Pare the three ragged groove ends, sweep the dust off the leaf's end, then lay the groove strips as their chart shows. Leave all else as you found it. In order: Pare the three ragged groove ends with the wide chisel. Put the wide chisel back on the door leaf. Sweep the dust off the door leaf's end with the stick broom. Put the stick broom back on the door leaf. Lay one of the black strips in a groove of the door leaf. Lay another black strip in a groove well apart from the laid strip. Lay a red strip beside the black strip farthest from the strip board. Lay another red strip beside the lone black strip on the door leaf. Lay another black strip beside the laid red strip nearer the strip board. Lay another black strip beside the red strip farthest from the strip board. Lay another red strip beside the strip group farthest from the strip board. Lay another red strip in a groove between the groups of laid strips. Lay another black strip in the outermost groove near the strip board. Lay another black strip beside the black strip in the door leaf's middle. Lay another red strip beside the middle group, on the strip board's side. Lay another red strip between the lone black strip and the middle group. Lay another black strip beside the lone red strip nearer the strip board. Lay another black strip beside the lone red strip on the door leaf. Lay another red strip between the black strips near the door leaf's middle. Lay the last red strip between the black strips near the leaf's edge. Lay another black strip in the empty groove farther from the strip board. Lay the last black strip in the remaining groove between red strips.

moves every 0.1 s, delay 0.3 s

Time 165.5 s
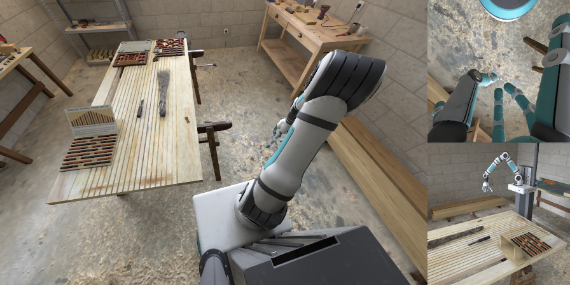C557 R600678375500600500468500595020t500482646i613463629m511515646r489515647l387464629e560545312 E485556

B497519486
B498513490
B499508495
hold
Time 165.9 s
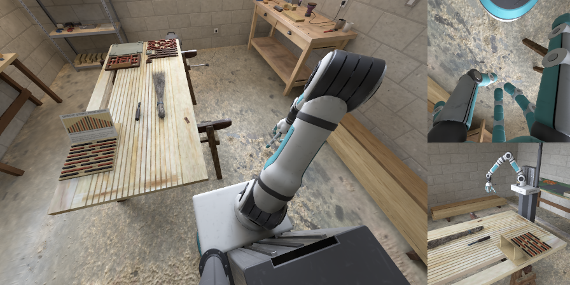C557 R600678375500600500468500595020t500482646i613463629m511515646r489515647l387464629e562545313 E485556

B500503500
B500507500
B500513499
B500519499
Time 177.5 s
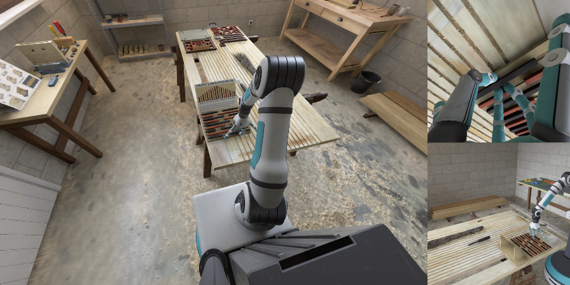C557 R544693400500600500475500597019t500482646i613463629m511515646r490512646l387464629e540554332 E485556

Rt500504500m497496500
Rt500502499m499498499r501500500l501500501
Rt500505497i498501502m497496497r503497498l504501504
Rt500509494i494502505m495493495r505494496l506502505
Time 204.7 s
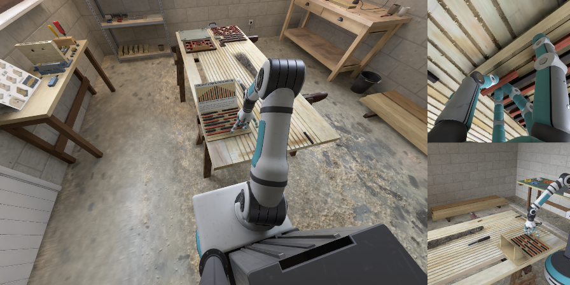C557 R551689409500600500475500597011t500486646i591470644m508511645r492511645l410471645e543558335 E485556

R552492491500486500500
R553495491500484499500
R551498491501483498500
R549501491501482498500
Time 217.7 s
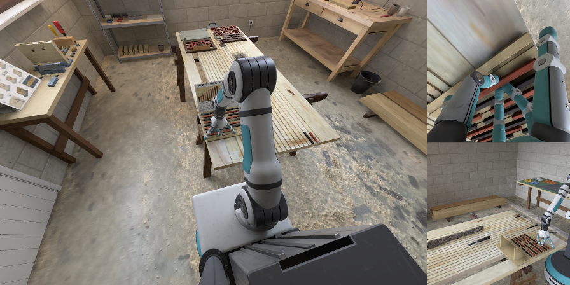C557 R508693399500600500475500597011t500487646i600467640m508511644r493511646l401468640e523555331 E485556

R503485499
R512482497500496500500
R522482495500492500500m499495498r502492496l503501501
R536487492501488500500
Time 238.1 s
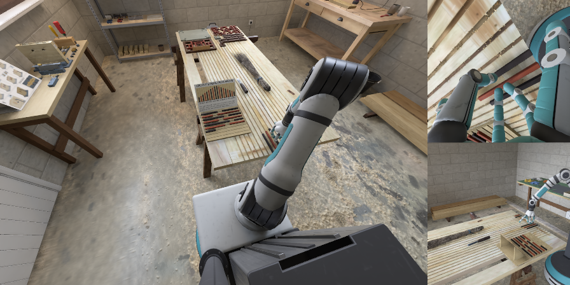C557 R603689383502600505402503479019t500483646i607465634m510514646r490514646l393465634e565551320 E485556

R459497506500519501500
R459497506500519501500l497499497
R459497507500519501500l496499496
R459497506499519502500i500500499
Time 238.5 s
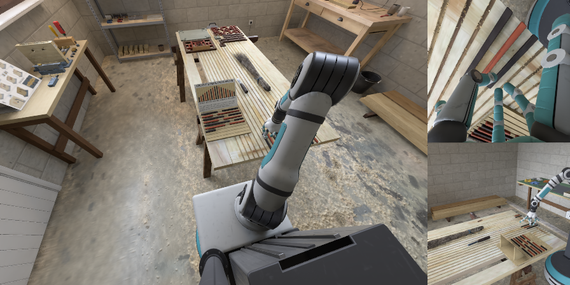C557 R586686386503600504400503507020t500482647i613464629m510515647r489514646l389464631e557548320 E485556

R459497506499519502500
R460496507500520501500i501499499
R459496507500520501500i502499498
R459497506500519501500i504499496
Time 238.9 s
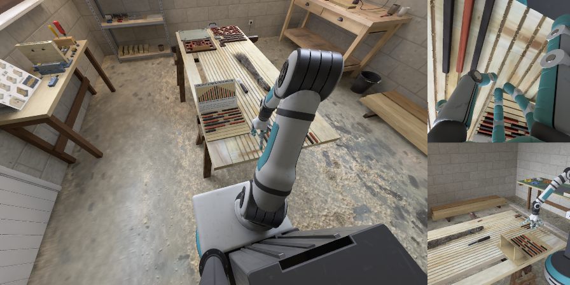C557 R568685389503600502406502535020t500482647i612464630m510515647r489514646l390464631e549547321 E485556

R460497506500519501500i502500498
R460497507500519502500
R460497507500519502500
R460497506500519501500
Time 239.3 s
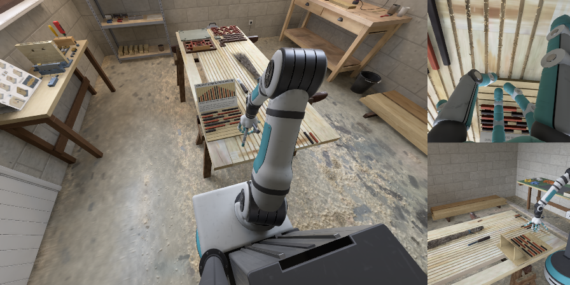C557 R550684393503600501421501561020t500482647i612464630m510515647r489514646l390464632e541547322 E485556

R459497506500519501500
R458498507500518501500
R455501508500516501500
R452503509500514501500
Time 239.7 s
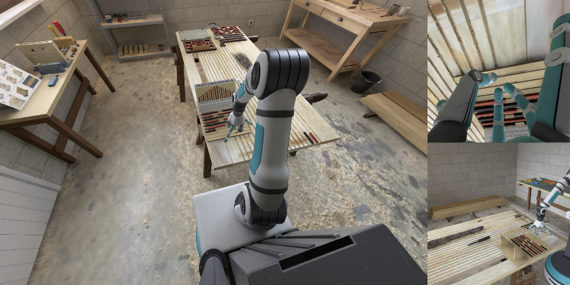C557 R532683396502600501441500581020t500482647i613464629m510515647r489514646l390464632e534548324 E485556

R450506508500512502500
R453506507500510502500
R464505505500508501500
R478503503500505501500
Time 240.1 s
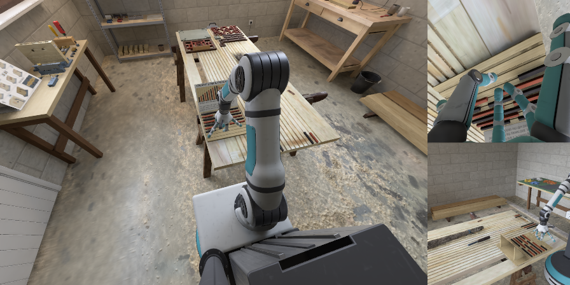C557 R512684400501600500463500593020t500482647i613464629m510515647r489514646l390464632e526551327 E485556

R490501501
hold
hold
R502499500500500500500
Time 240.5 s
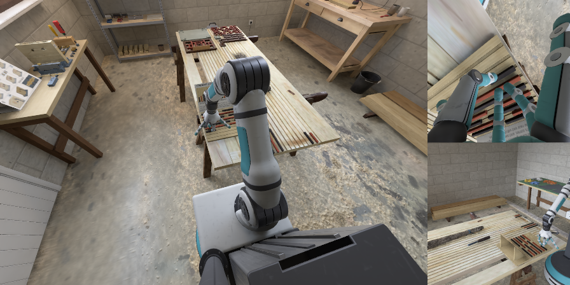C557 R496686402500600500475500597020t500482647i613464629m510515647r489514646l390464632e519555330 E485556

hold
hold
R501504499
R500509498
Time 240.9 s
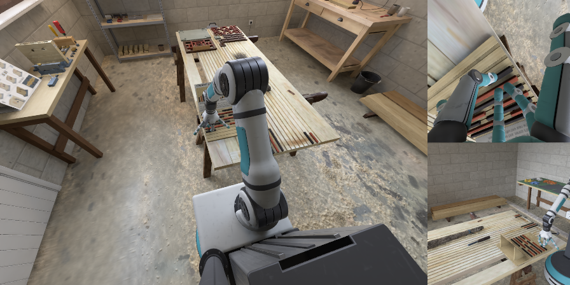C557 R495686403500600500475500597020t500482647i613464629m510515647r489514646l390464632e518555330 E485556

R500512498
R500513499
R501510499
R501506499
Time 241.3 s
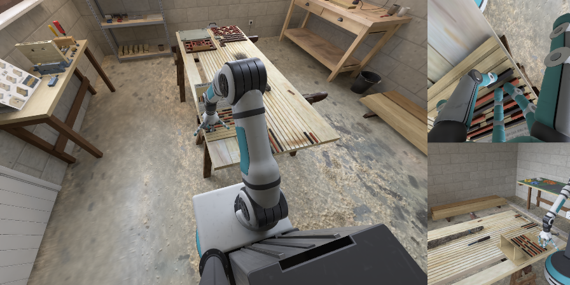C557 R495689402500600500475500597020t500482647i613464629m510515647r489514646l390464632e518556331 E485556

hold
Rr500502501
Rt500502500m500500501r500501501l497499497
Rt500506500m498497501r502498501
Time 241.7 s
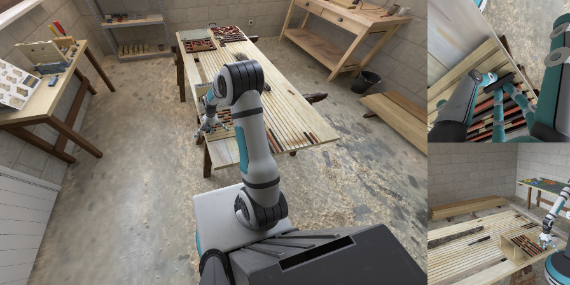C557 R495693402500600500475500597018t500482647i613464629m510513646r490513646l390464632e517558333 E485556

hold
Rm499500500r500501501
Rt500504497i498500501m498497497r502498498l498499498
Rt500507495i494501505m496494495r504495496l501500501
Rt500509494i494502505m495492495r505493495l505501504
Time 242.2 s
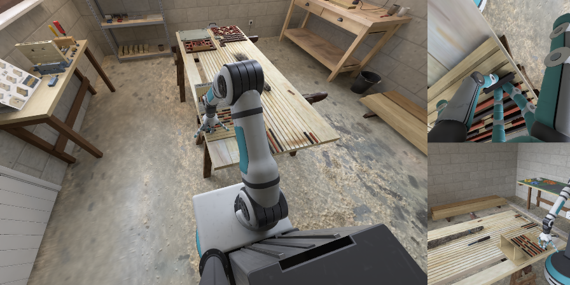C557 R495693402500600500475500597014t500485647i613464629m509512647r490512647l390464631e517558333 E485556

Ri494502505l507502506
Ri494502505l507502505
Ri494502505l506502505
Ri494502504l505502504
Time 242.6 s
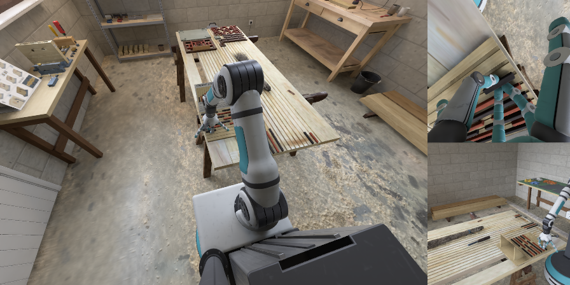C557 R495693402500600500475500597012t500487646i609465633m508511646r491511646l391464633e517559333 E485556

Ri494502504l505502504
R501498499i493502504l502501501
R501496499i493502504
R501490499i493502504m497492496r503493497
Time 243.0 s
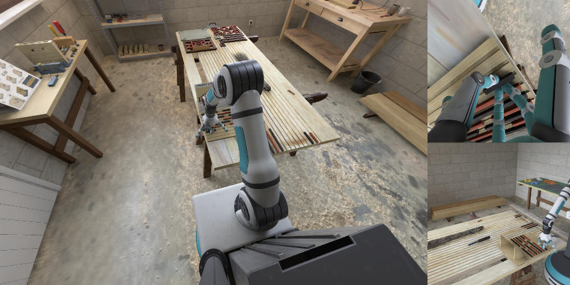C557 R495693402500600500475500597011t500487646i602467638m508511646r492511645l399467639e517558333 E485556

R504485500i494502503
R513482499500498500500
R524483498500496500500
R538486497501494500500
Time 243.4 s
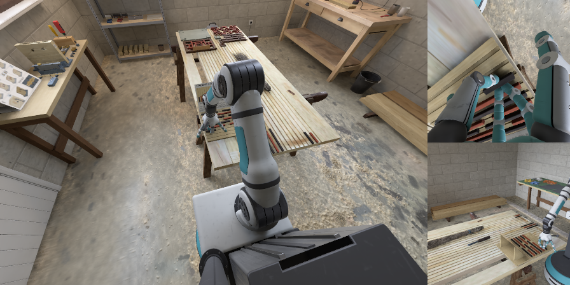C557 R495691402500600500475500597011t500487646i594470643m507511646r492511645l405469643e517558332 E485556

R549490496501492500500
R555493496500490499500m498492496r501493496
R556495496500488499500
R556498496500487499500
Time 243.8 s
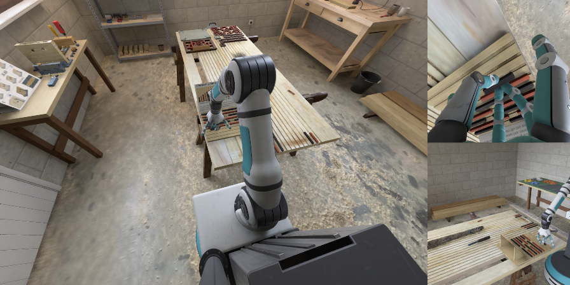C557 R505685401500600500470500595011t500487646i590471645m508511646r492511646l405469643e523553328 E485556

R555500495501487499500
R555501496501486499500
R556502495501486498500
R556502496501486498500
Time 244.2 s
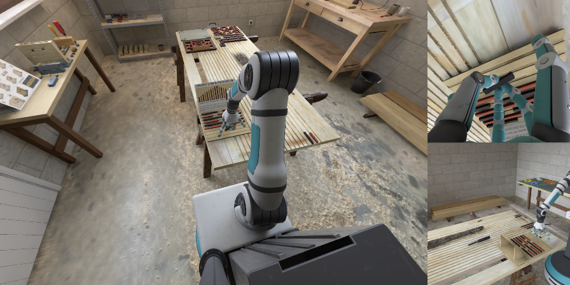C557 R529683400500600501454500589011t500486646i590471645m508511646r492511645l405469643e533549326 E485556

R555501496501486499500
R555501496500486499500
R555501495500486498500
R555501495501486498500
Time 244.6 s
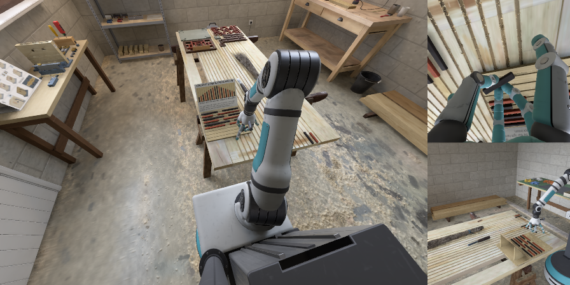C557 R550684398501600502438499579011t500486646i590471645m508511646r492511645l405469643e543549325 E485556

R555501496501486499500
R555501496501486499500
R555502495501486498500
R555501495501486498500
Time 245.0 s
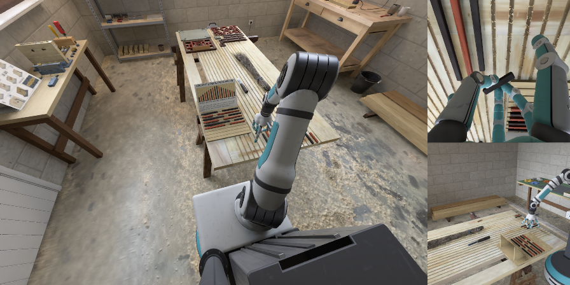C557 R577685396502600503421499562011t500486646i590471645m508511646r492511645l405469643e553551325 E485556

R555501496501486499500
R555501496501485499500m499492496r500493497
R555501495501485498500
R554501495501486498500
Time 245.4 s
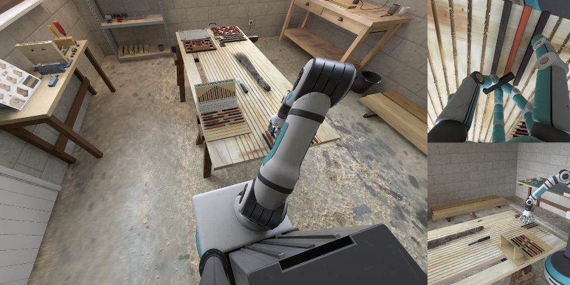C557 R601686394502600505410500543011t500486646i590471645m508511646r492511645l405469643e564554325 E485556

R554501496501486499500
R554501496501486499500
R555501495501486498500
R555501495501486498500
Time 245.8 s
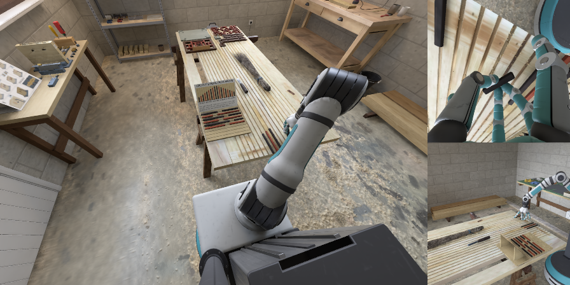C557 R622686393502600506403500525011t500486646i590471645m508511646r492511645l405469643e576561324 E485556

R554501495501486499500
R554501495501486499500
R553501495501487498500
R545504496501489498500
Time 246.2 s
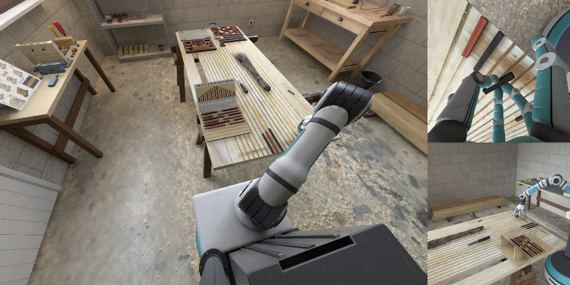C557 R649688391502600508400502501011t500486646i590471645m508511646r492510645l405469643e588571324 E485556

R534507497501491499500
R519507498500494499500
R507506499
R501503499
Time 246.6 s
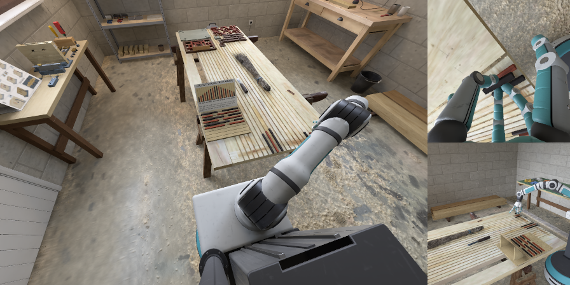C557 R671689389501600509402503481011t500486646i590471645m508511646r492510645l405469643e599586324 E485556

hold
Rm500492497r500493497
hold
R499499500501500500500
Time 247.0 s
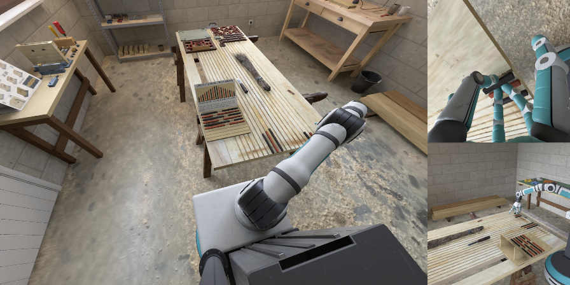C557 R677692389501600508403503476011t500486646i590471645m508511646r492510645l405469643e601593324 E485556

R498502501
R498505501
R498506500
R499504499
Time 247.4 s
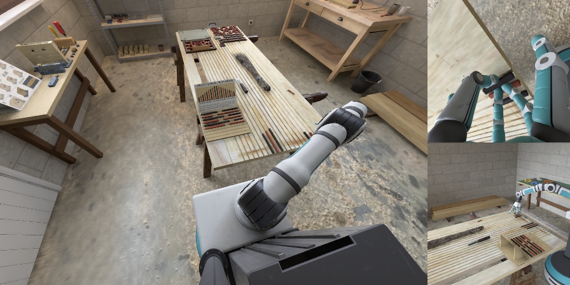C557 R677692389501600509403503476011t500486646i590471645m508510646r492510645l405469643e602593324 E485556

R501502499
R503501500
R500500499
R497500499
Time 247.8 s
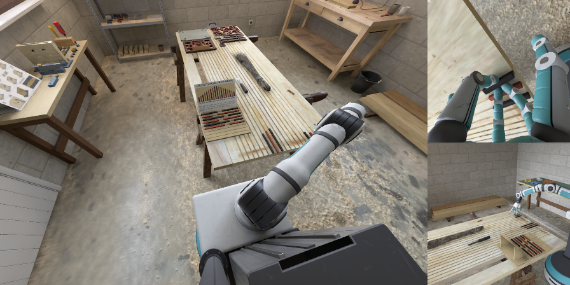C557 R676695389501600509403503476011t500486646i590471645m508510646r492510645l405469643e602594324 E485556

R499500499
R501500500
R501500499
Rt500507496m500494497r500495498l496499497
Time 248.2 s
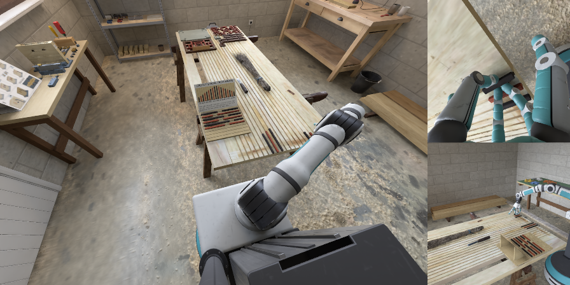C557 R677695389501600509403503476011t500486646i590471645m508511646r491510645l405469643e602595324 E485556

R499499499t500502499m500498499r500498499l499500499
Rt500499500m501500500r499500500l499500500
Rm501500500r499500500
Rt500499500m501501500r499501500
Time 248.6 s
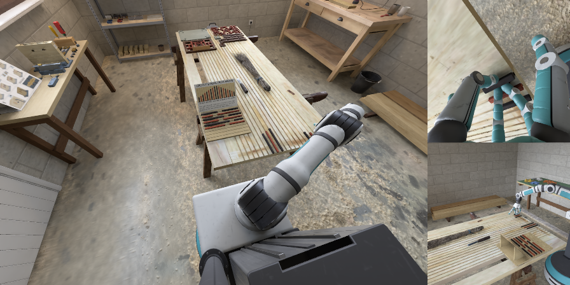C557 R677696389501600509403503476011t500486646i590471645m508511646r491510645l406469644e602595324 E485556

hold
Rt500498499i504499498m503503500r498502500l496499498
Rl497499498
Rt500499500r499501500
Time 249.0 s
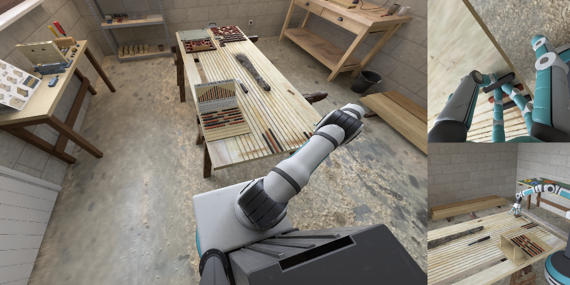C557 R677696389501600509403503476014t500484647i590471645m508512646r490511646l406470644e602595324 E485556

R499498499m502502501
Rm502502501r501499500
hold
Rm501502501
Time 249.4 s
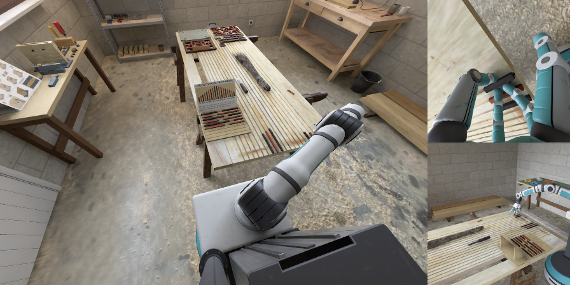C557 R677696389501600509403503476018t500482646i593470643m510513645r489513646l404469642e602595324 E485556

hold
Rm501502502
hold
R499498499
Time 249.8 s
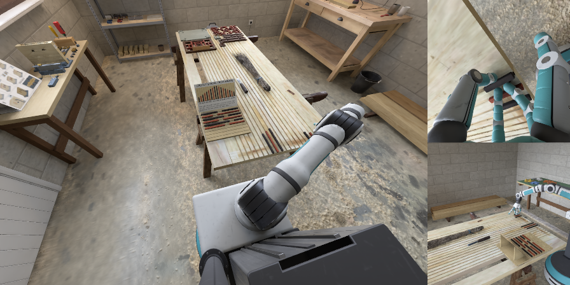C557 R677696389501600509403503476018t500482646i593470643m511514645r490512646l405469643e602595324 E485556

R499497499m500503501
R499494499
R499490499
R497485499i505498497m500499500l494498496
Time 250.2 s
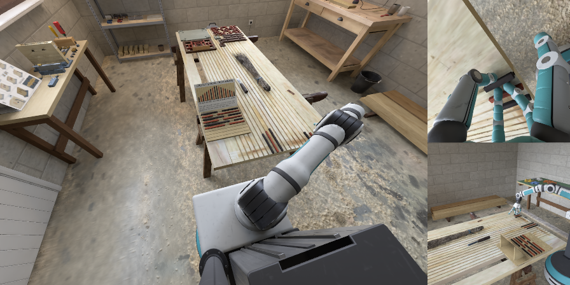C557 R677695389501600509403503476018t500482646i593470643m511514646r490512646l405469643e602595324 E485556

R492482501500502500500i511496493r500501500l488496491
R482483503499507500500i512496492r500502501l491497493
R468488507499512501500i511497493l489496491
R458492509499515501500i508497494l490497492
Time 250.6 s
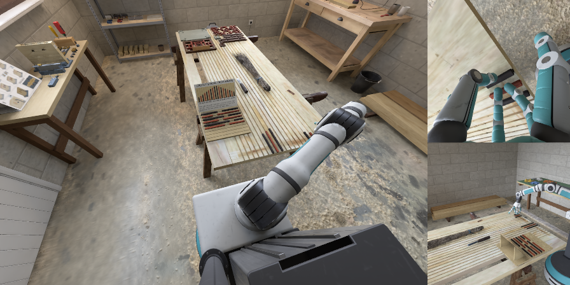C557 R676692389501600509403503476019t500482646i595469642m511516647r490512646l404469643e601592324 E485556

R453495510499517501500i506498495l492497493
R450497511499518501500
R449497511499518501500l497499497
R450496511500518501500i502500498
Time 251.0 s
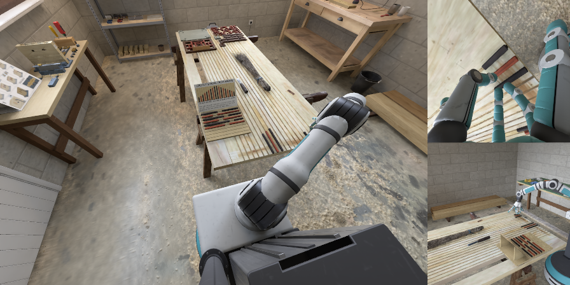C557 R664687392502600508400503492020t500482646i609465633m511515647r490514646l393465634e594581325 E485556

R450496511500518502500i501500499
R450497510499518502500
R450497510499518502500
R450497511499518501500
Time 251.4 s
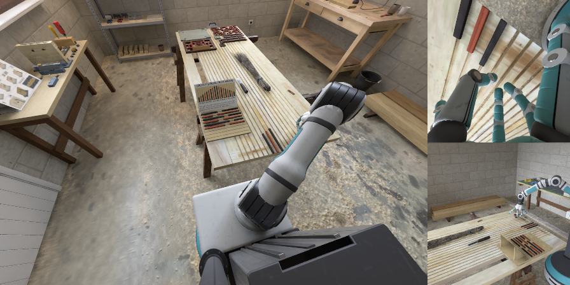C557 R643686398503600507402502519020t500482646i612464630m511515647r490514646l388464630e584570327 E485556

R450496511499519501500
R450497511499519501500
R450496511499518502500
R450497511499518502500
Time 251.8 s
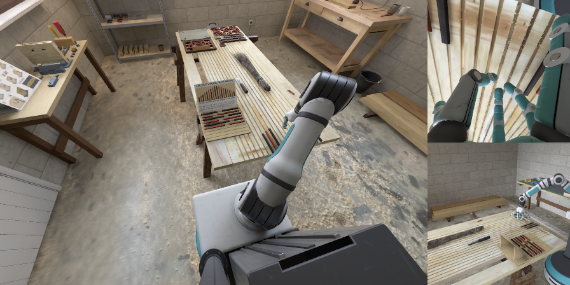C557 R621685403503600505411500545020t500482646i613464629m511515647r490514646l387463629e574564329 E485556

R451497510499518501500
R450497510500518501500
R450497511500518502500
R451497511499518502500
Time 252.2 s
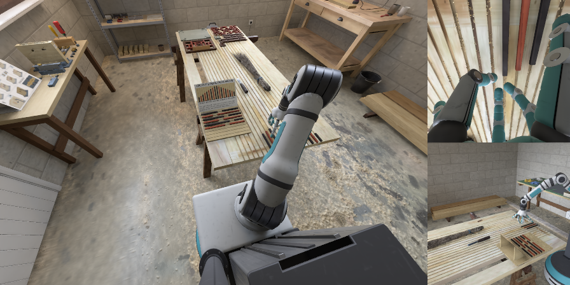C557 R599684408502600503427500569020t500482646i613464629m511515647r490514646l387463629e564561332 E485556

R451497511499518501500
R450499511499516501500
R449502511500513501500
R450505511500511501500
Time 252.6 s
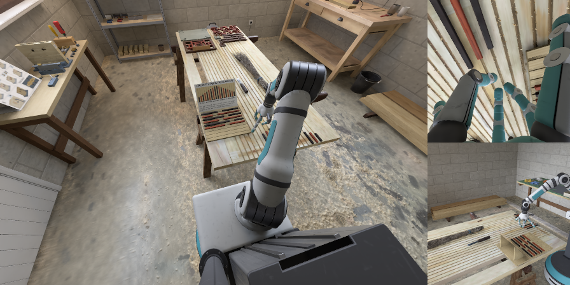C557 R578683413501600501449500586020t500482646i613464629m511515647r490514646l387463629e554559334 E485556

R452507510500509501500
R459506509500507501500
R472504506500504501500
R484502503500502501500
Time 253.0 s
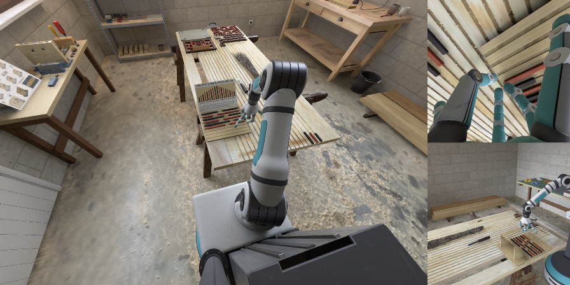C557 R559684418501600500466500594020t500482646i613464629m511515647r490514646l387463629e545561337 E485556

hold
hold
hold
hold
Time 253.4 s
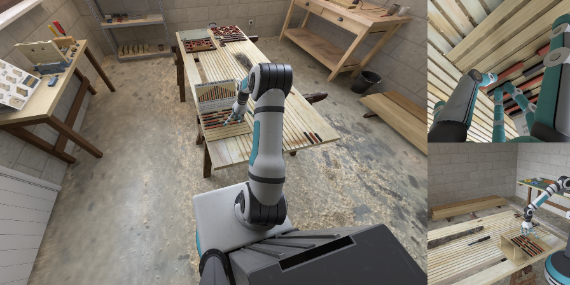C557 R543687422500600500475500597020t500482646i613464629m511515647r490514646l387463629e539563340 E485556

hold
hold
R501499499
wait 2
R500504499
R500509498
R500512498
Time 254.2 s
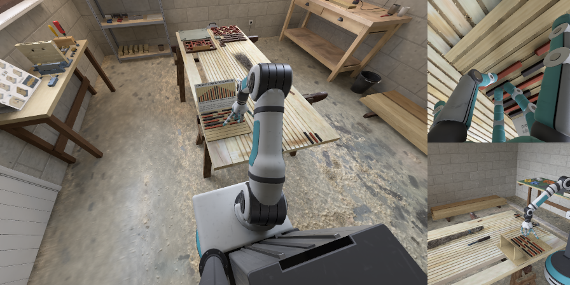C557 R543687422500600500475500597020t500482646i613464629m511515647r490514646l387463629e539563340 E485556

R501512499
R501509499
R500505499
R500502499
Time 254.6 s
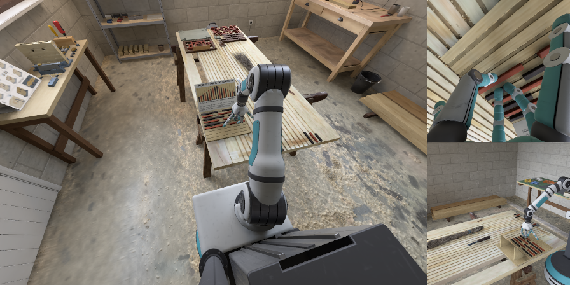C557 R542690421500600500475500597020t500482646i613464629m511515647r490514646l387463629e539565341 E485556

Rm500502500r499502501
Rt500501500m499500500
Rt500505501m497497501
R500501500t500505500m497498501
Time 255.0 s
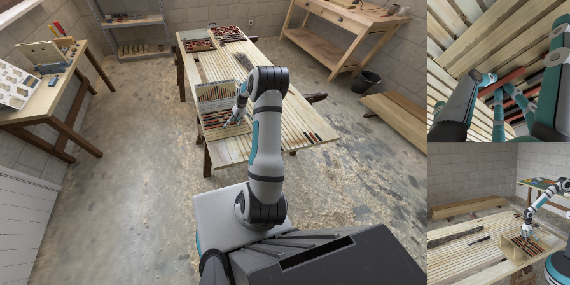C557 R543693421500600500475500597018t500482646i613464629m511513646r490513646l387463629e539566342 E485556

Rt500505500m500502500r500502501
Rt500503497i499500501m498498497r502499499l501500501
Rt500506495i495501505m496495496r504496497l505502505
Rt500508494i494502505m494492495r505494496l506502505
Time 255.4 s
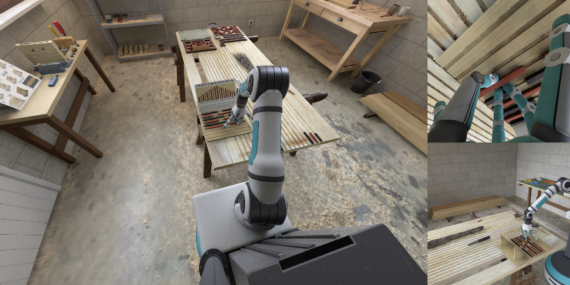C557 R543693422500600500475500597015t500485647i613464629m509512647r490513646l387463629e539566342 E485556

Ri494502505m495494496l506502505
Rt500508496i494502505m496495497l506502505
Ri494502505r503496498l506502505
Ri494502504l506502505
